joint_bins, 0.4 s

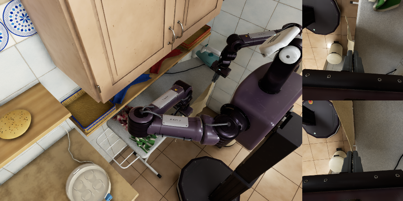R joints 87 74 -97 128 -71 -4 47, 374 -235 1112, 7 18 -98, 99 9 9, 2. L joints 99 47 -112 134 -65 -11 88, 344 108 1112, 11 -17 -98, 99 9 9, 2. Torso joints 939. Base. Camera -28 653 2140, 44 -38 -81, -67 -74 -2

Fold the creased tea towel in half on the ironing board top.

128 128 128 128 128 128 128 0 128 128 128 128 128 128 128 0 128 128 128 128
